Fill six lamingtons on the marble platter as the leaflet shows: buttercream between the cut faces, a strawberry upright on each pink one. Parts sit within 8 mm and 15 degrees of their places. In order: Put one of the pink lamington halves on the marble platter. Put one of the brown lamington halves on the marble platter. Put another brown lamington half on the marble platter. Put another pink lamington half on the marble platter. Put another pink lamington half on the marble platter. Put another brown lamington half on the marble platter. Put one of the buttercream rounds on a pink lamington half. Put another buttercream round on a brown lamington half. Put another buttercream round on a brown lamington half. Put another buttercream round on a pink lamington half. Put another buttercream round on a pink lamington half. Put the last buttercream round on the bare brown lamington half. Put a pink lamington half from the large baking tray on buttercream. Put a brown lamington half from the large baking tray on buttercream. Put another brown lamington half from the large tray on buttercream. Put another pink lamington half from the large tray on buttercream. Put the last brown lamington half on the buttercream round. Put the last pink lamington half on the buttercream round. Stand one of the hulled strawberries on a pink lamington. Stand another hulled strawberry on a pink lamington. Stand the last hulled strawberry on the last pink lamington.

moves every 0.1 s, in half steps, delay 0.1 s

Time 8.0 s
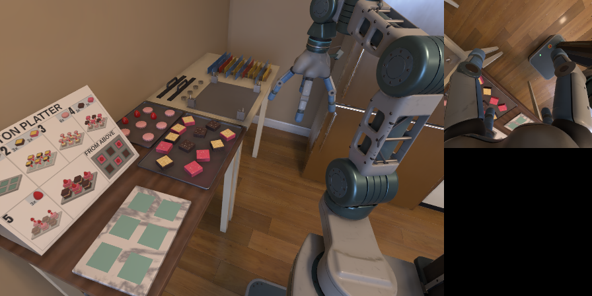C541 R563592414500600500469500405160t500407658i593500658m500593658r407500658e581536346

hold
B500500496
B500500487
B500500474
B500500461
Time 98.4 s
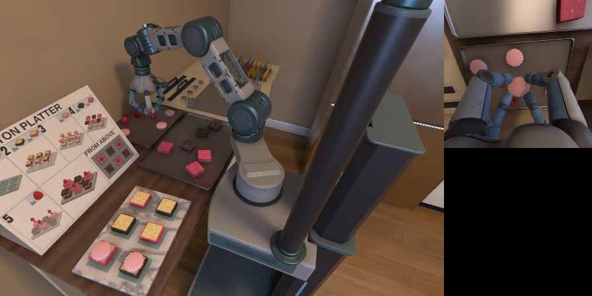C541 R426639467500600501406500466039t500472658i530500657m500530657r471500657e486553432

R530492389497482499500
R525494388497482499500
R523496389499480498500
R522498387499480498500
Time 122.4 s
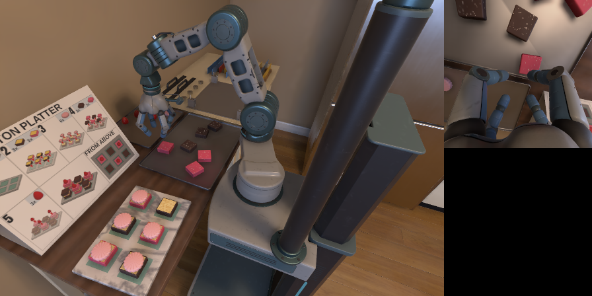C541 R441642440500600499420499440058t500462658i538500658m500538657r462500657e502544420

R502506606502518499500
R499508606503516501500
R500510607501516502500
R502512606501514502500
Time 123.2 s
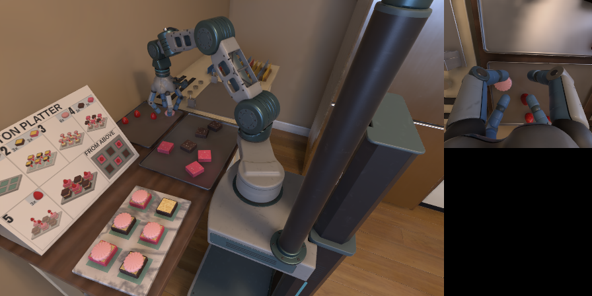C541 R441647484500600499409500458058t500462658i538500658m500538657r462500657e493555440

R499514535501504502500
R499506514
R500502504503500501500
hold
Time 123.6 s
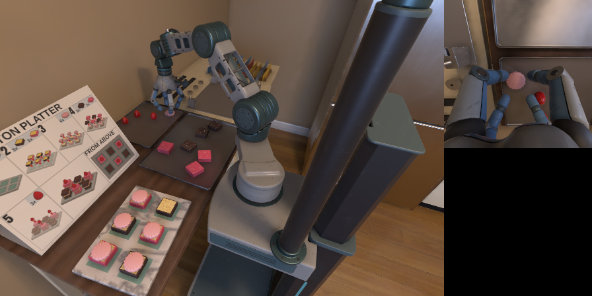C541 R441649491500600499408500461058t500462658i538500658m500538657r462500657e491559446

hold
hold
R499512498
R496526497
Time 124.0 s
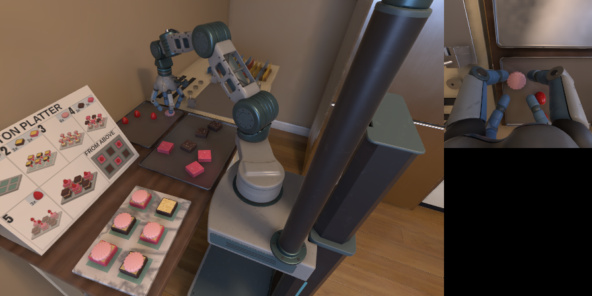C541 R441649491500600500408500460058t500462658i538500658m500538657r462500657e491559445

R496534497e497518506
R499530498t500506500i494500500m500496501r504500501
R503520501
R500510500t500506500i494500500m500496500r505500500
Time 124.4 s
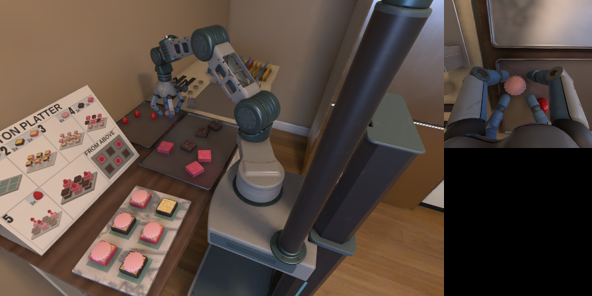C541 R441656491500600500408500460053t500465658i536500658m500537658r463500658e490562446

Rt500506500i494500500m500494500r506500500
Rt500506500i494500500m500494500r506500500
Rt500506500i494500500r506500500
Rt500502499i497500499m500497499r503500499
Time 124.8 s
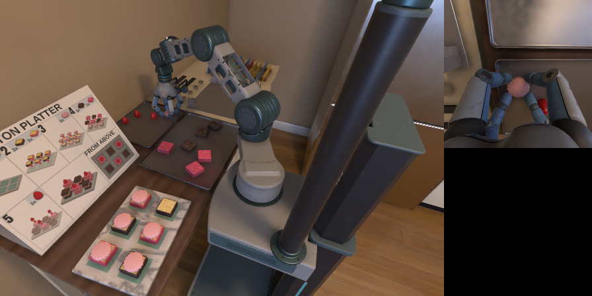C541 R441656491500600500408500460042t500471658i530500658m500532658r468500658e490563447

Rt500505498i493500497m500493497r508500497
Rt500507496i489500495m500489495r511500495
Rt500506497i490500496m500490496
hold
Rr509500497
R500496500
R500484500
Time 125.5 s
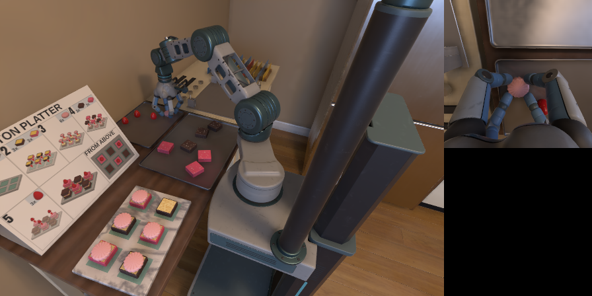C541 R441656491500600500408500460040t500472657i529500657m500531657r470500657e490563447

R501470490500498500500
R504460470
R511460441500496500500
R513468413500492500500
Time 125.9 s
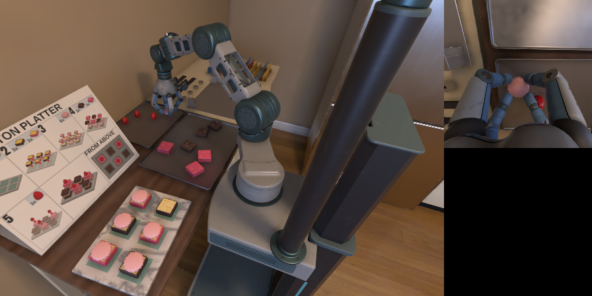C541 R441651488500600500409500460040t500472657i529500657m500531657r470500657e492559444

R516476397499490498500
R517480390497488499500
R518484389497486499500
R518486389497484499500
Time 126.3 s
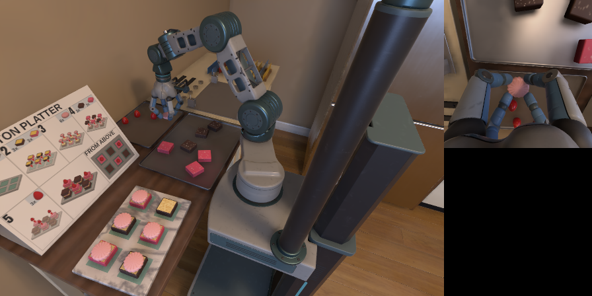C541 R444646468500600500411500454040t500472657i529500657m500531657r470500657e499549433

R517488390499484498500
R517488390499484498500
R518490389498484501500
R518490389498482501500
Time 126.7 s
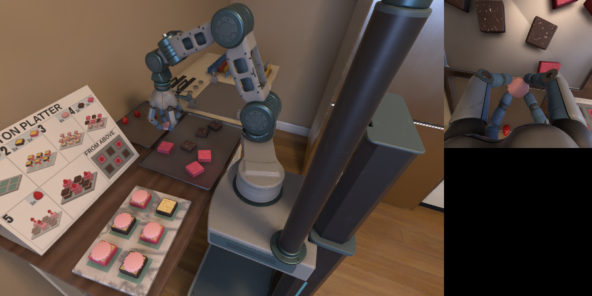C541 R448643445500600501417500444040t500472657i529500657m500531657r470500657e506542421

R518492389499482498500
R516492388499482498500
R516492388497482499500
R516494388497482499500
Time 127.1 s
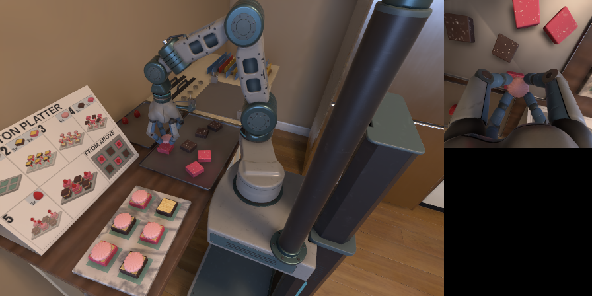C541 R452641422499600501425500434040t500472657i529500657m500531657r470500657e513538413

R517496390499482498500
R517496390499482498500
R518496389497484499500e502502483
R518498389497486499500e496504481
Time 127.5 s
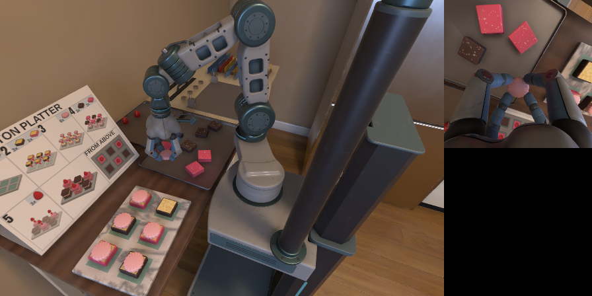C541 R456640399500600501434500425040t500472657i529500657m500531657r470500657e516537409

R518500389499486498500
R516502388499486498500
R515504391497488499500
R516504397498490501500
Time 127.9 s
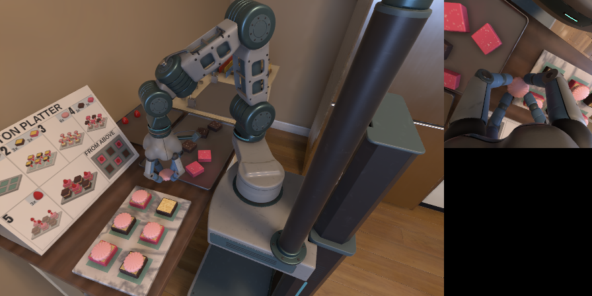C541 R459640375500600501442501418040t500472657i529500657m500531657r470500657e513537405

R513504417498492501500
R509506447
R504504475497498499500
R501500490
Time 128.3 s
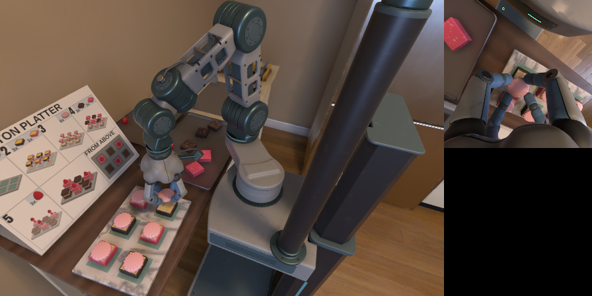C541 R462641358500600500447500415040t500472657i529500657m500531657r470500657e508538399

hold
hold
hold
hold
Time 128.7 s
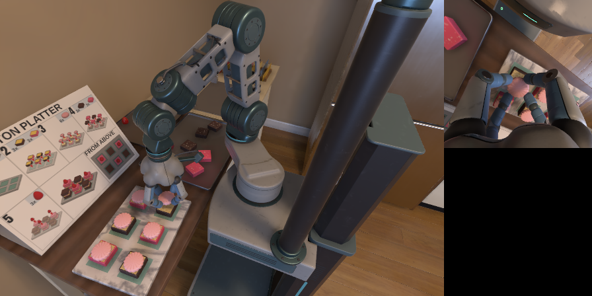C541 R463641357500600499447499415040t500472657i529500657m500531657r470500657e508538399

R498514501502500499500
R496528500
R496534500
R498532501t500504499i493500497m500493497r507500497
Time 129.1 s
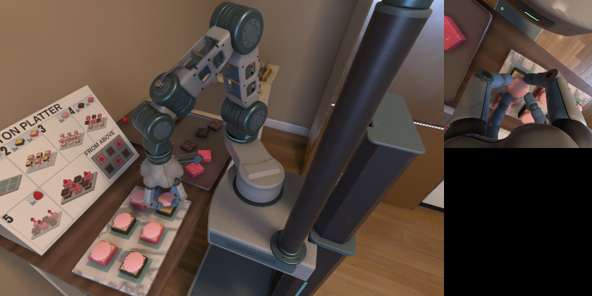C541 R462644357500600500447500415040t500472657i529500657m500531657r470500657e506538397

R501524502t500501500i498500499m500498499r502500499
R500512500t500499500i501500500m500501500r499500500
Rt500497500i503500500m500503500r497500500
Rt500495500i505500500m500505500r495500500
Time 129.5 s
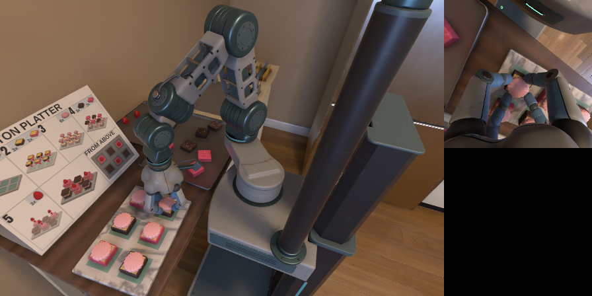C541 R462649357500600500447500415042t500471657i530500657m500532657r469500657e503539395

Rt500489500i511500500m500510500r490500500
Rt500491500i509500500m500506500r493500500
Rt500495500i506500500
Rt500499500
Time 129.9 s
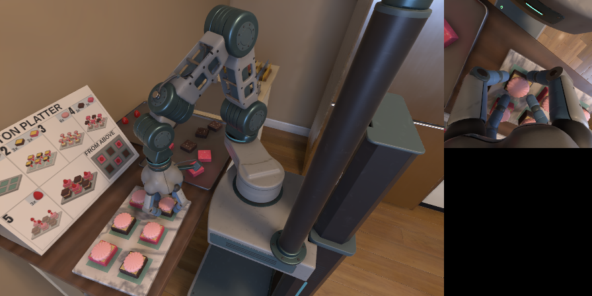C541 R462649357500600500447500415059t500461657i538500658m500540657r461500657e503539395

R500494500
R500484500
R505472509
R511462524501502502500
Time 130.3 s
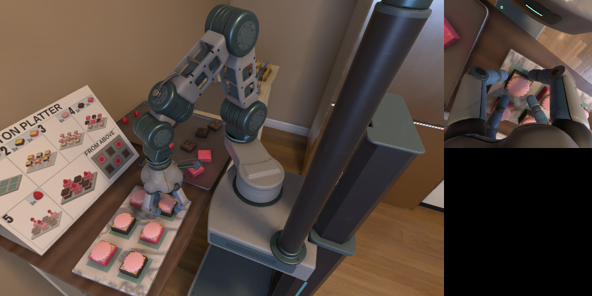C541 R462647357500600500447500415061t500460657i540500658m500540657r460500657e504539396

R520466548501508502500
R528482576500514500500
R535498592499518498500i499500500r501500500
R538506598502522499500
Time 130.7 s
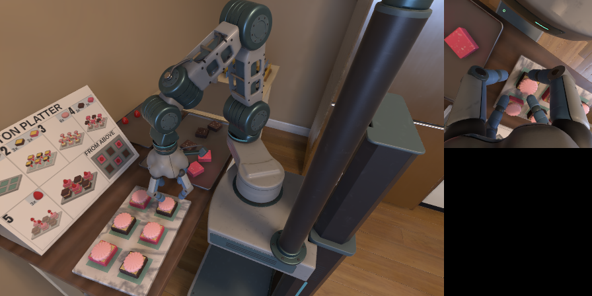C541 R466641366499600500443500418061t500460657i540500658m500540657r460500657e514537404

R537512596502524499500
R537518596502522499500e561500512
R536520590500520500500e556500501
R532520578500516500500e541500495
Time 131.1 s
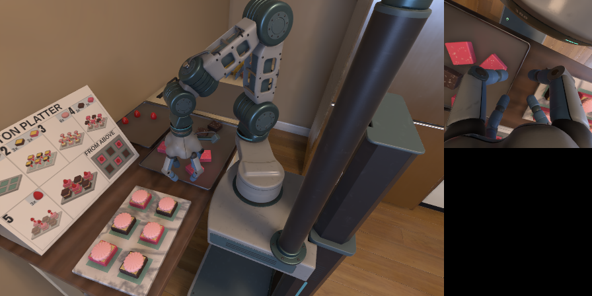C541 R473644387500600500430500428061t500460657i540500658m500540657r461500657e527536410

R521518559502510499500e525502495
R512512534e513502495
R506506515
hold
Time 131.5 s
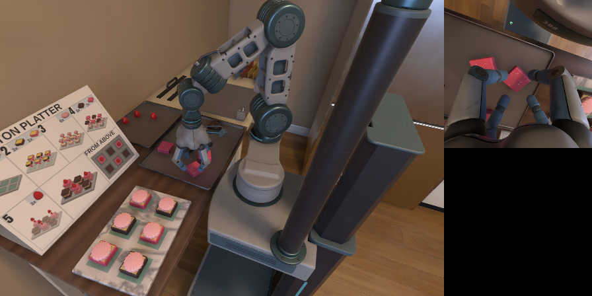C541 R479647399500600500425500434061t500460657i540500658m500540657r461500657e533537409

hold
hold
hold
R500512500498502501500
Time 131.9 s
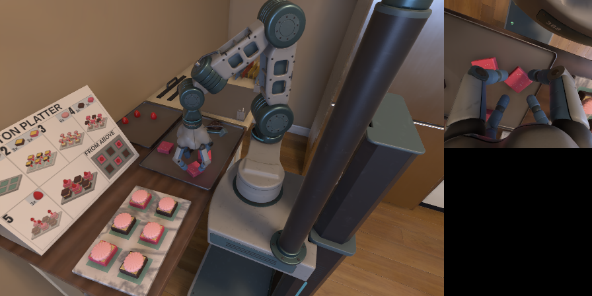C541 R479648400500600501425500434061t500460657i540500658m500540657r461500657e533537409

R500524500
R500532500
R500532500t500505500i495500500m500495500r505500500e478506489
R500522500
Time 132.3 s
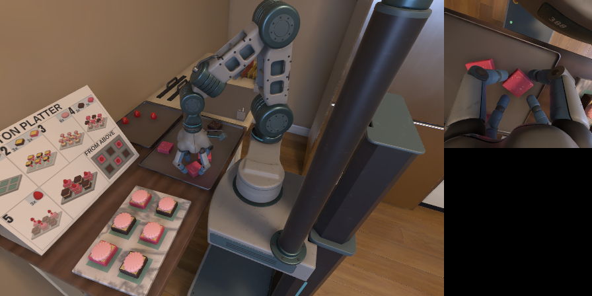C541 R479653400500600500424500435060t500460657i539500658m500540657r461500657e530537408

R502510499t500505500i495500500r505500500
Rt500505500i495500500m500495500r505500500
Rt500505500i495500500m500495500r505500500
R500500500t500502500i495500500r505500500
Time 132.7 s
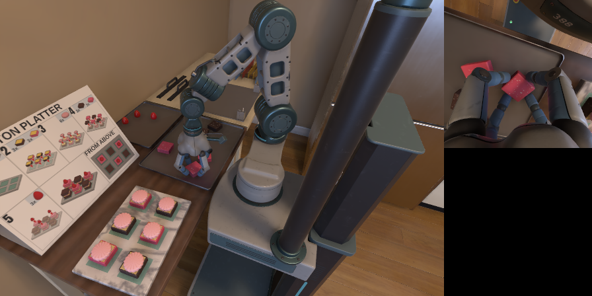C541 R479655400500600500424500435048t500467658i534500658m500534657r467500658e528538407

Ri497500499m500498499r503500499
Rt500505498i493500497m500493497r507500497
R500494500t500507497i490500496m500491496r510500496
R500484500m500491497
R495470491r509500497
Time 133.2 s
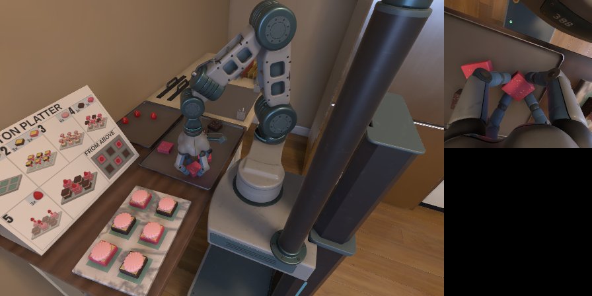C541 R479655400500600500424500435045t500468657i532500657m500532657r468500657e529538407

R486458478500498500500
R471456457500494500500
R456464433500490500500
R445472418500486500500
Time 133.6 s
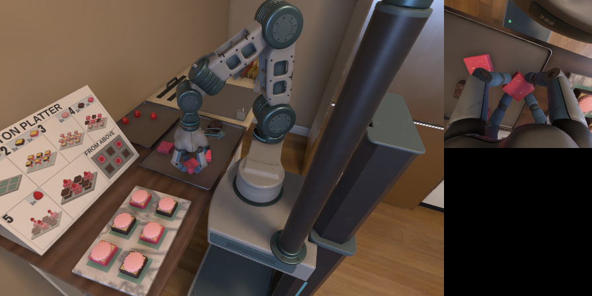C541 R476647395499600500425499433044t500469657i532500657m500532657r469500657e531537408

R441476411502484499500
R443478410499482498500
R443482410499480498500
R441484411500478500500
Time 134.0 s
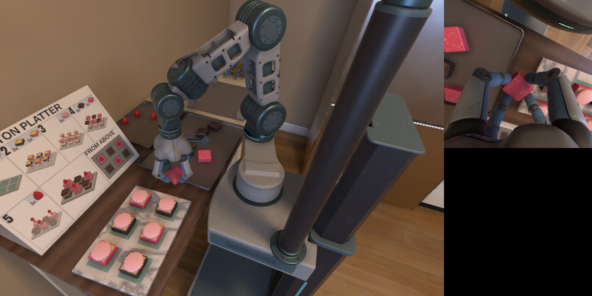C541 R464641377500600500433500425044t500469657i531500657m500532657r469500657e519538404

R441486411500478500500
R441486411498478501500
R441488411498478501500
R441490411499478503500
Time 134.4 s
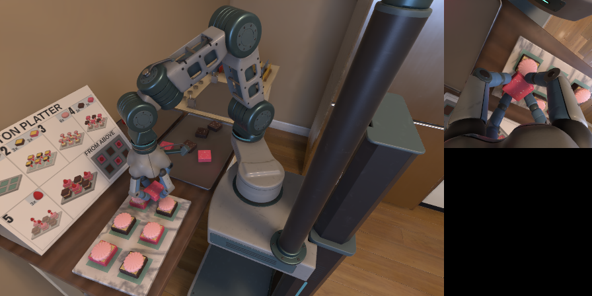C541 R452638359501600500446501416044t500469657i531500657m500532657r469500657e504540396

R441492411499478503500
R443494410498480501500
R440498410500482500500
R442502413500484500500
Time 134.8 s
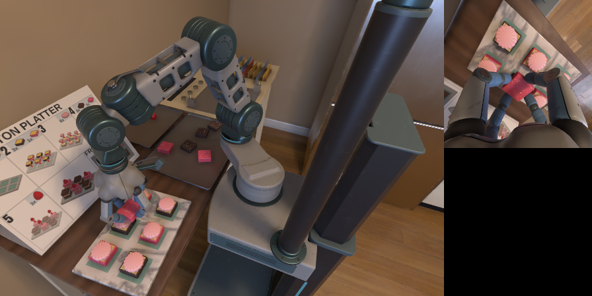C541 R440636340500600500460500408044t500469657i531500657m500532657r469500657e489545385

R446504416499486503500e445536439
R458504432499490503500
R474506457498494501500
R484504479
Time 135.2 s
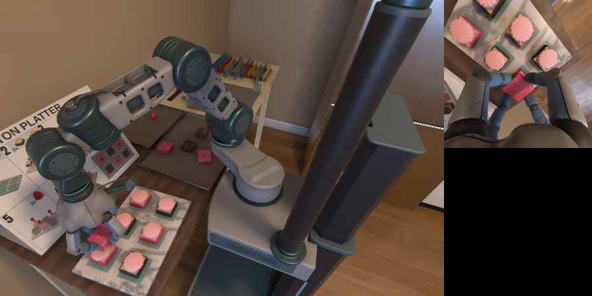C541 R429637322500600501469501405044t500469657i531500657m500532657r469500657e477552372

hold
hold
hold
hold
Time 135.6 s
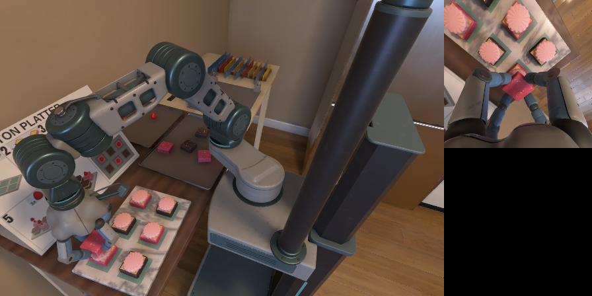C541 R427637320500600500470500404044t500469657i531500657m500532657r469500657e475553370

R503512501501500502500
R503524501
R501532502
R501532502t500503499i494500498m500494498r506500498
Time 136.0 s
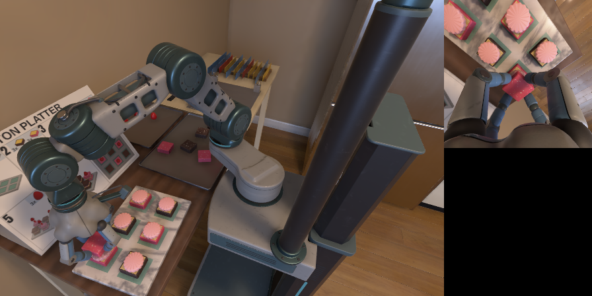C541 R427640320500600500470500404044t500469657i531500657m500532657r469500657e475553370

R500522500t500501499i498500499m500498499r502500499
R502510499t500499500i501500500m500501500r499500500
R500504500t500497500i503500500m500503500r497500500
Rt500495500i505500500m500505500r495500500
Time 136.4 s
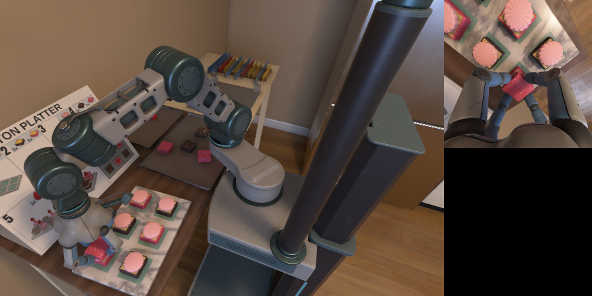C541 R427645320500600500470500404046t500468657i532500657m500533657r468500657e474555369

R500500500t500492500i508500500m500508500r491500500
Rt500494500i506500500m500506500r493500500
Rr496500500
R500494500t500499500
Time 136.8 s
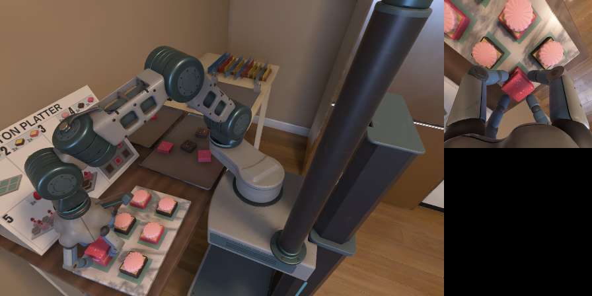C541 R427645320500600500470500404060t500460657i539500657m500539657r461500657e474555369

R500484500t500500501
R503468510
R509454525
R519458551500502500500
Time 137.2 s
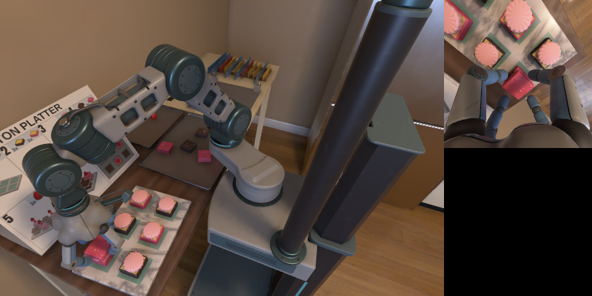C541 R427641320500600500470500404062t500460657i540500657m500540657r460500657e475553370

R530472579
R538488598500502500500
R542498605499502498500
R541504603
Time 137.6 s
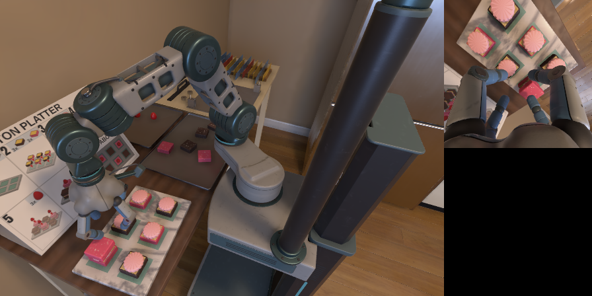C541 R433635335499600500469500405062t500460658i540500657m500541657r460500657e484547381

R540506604502502499500
R540508604502504499500e561486553
R541510603
R541512603499504498500
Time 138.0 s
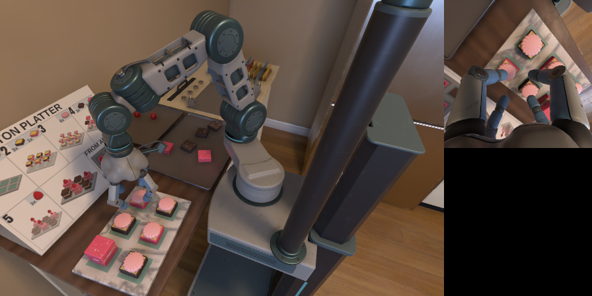C541 R441637357499600500468500405062t500460658i540500657m500541657r460500657e497542394

R540512604
R540514604502504499500
R541514603502504499500
R540516601
